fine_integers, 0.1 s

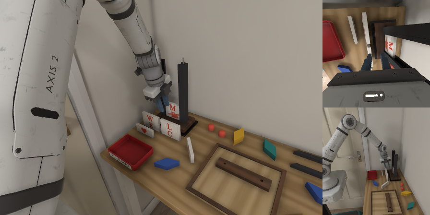R 619 170 139, 24 -3 -97, 97 -10 24, 26. Base. Camera 113 -180 526, 68 49 -54, 54 -84 -8
61923,17042,13864,21891,19801,2354,2631,0,0,0

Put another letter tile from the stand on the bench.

61889,17046,13863,21880,19777,2413,2631,20,0,0
